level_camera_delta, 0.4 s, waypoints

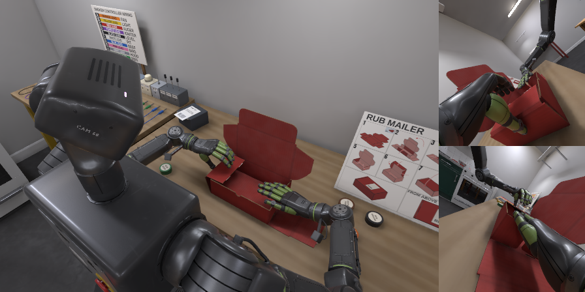R 154 789 573, -49 83 27, -61 -55 58, 28, tips 51 106 74, 27 144 97, 4 154 102, -18 145 97, -40 123 84. L -24 698 724, 65 71 -27, -57 70 43, 78, tips 15 12 123, 21 -81 126, 4 -81 126, -12 -83 122, -28 -84 109. Base. Camera 797, -4 64 77, 100 6 0

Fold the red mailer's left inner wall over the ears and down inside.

R499512499499500499505t502495505i500499500m500500500r500500500l500498503 L497502503497500497485t500484502i500500499m500498499r500502500l500502500 B500500500
